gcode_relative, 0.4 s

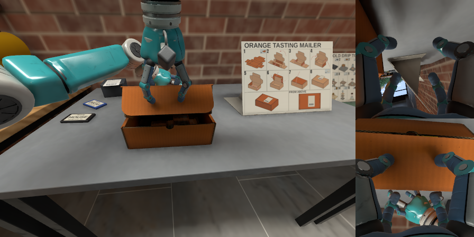R 446 30 946, 26 4 -97, 58 80 18, 77, tips 0 -46 123, 44 0 123, 0 45 123, -44 0 123. L 634 3 860, 31 -64 -70, 62 69 -36, 70, tips 0 42 123, 41 0 123, 0 -42 123, -41 0 123. Base. Head 0 33. Camera 166 0 1044, 84 0 -54, 0 -100 0

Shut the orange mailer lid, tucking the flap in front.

T1 G91 G1 X10.8 Y1.1 Z-20.6 A0.2 B-1.5 C0.0 S75.7
T2 G91 G1 X0.0 Y0.0 Z0.0 A0.0 B0.0 C0.0 S70.4
